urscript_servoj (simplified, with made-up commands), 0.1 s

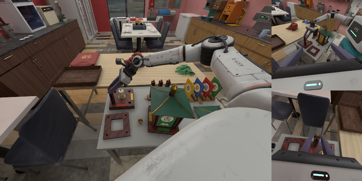R joints 94 47 -113 88 -56 32 -43, 592 -135 185, 33 61 -72, 88 -47 0, 40. L joints 44 65 -12 99 -48 90 -31, 415 236 436, 5 -90 -44, -94 -20 29, 128. Torso joints 397. Base. Head -32 45. Camera 139 -43 608, 60 -37 -71, -53 -85 0
right: servoj([1.6432, 0.8249, -1.9659, 1.5278, -0.9749, 0.5641, -0.7552])
right: rq_move(175)
left: servoj([0.7764, 1.1316, -0.2179, 1.7269, -0.8319, 1.5760, -0.5381])
left: rq_move(0)
set_torso([0.397])
set_base([0.000, 0.000, 0.0000])
set_head([-0.5569, 0.7873])

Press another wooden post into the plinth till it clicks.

right: servoj([1.7165, 0.8913, -2.0008, 1.5846, -0.9575, 0.6009, -0.7593])
left: servoj([0.7739, 1.1327, -0.2168, 1.7281, -0.8314, 1.5750, -0.5392])
set_base([0.000, 0.000, 0.0002])
set_head([-0.5541, 0.7875])
